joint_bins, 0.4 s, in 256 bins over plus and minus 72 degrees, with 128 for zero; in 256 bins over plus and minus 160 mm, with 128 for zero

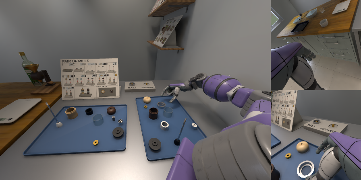R joints 140 115 -117 69 134 -62 -23, 311 -618 962, 26 59 -77, 92 -40 0, 44, tips 15 6 124, 15 87 125, 6 44 74, -10 40 66. L joints 13 66 65 113 81 -108 1, 328 498 1136, 0 0 -100, -100 0 0, 96, tips 15 12 123, 21 -106 124, 4 -106 125, -13 -107 122. Torso joints 436. Base. Head -52 31. Camera 140 -71 1343, 53 -67 -51, -78 -62 0

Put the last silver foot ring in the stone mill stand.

129 129 122 132 129 134 128 118 128 128 128 128 128 128 128 128 128 128 128 128 128 128 128 128 128 128 128 255 128 128 128 128 128 128 128 128 128 128 128 128 128 128 128 128 128 128
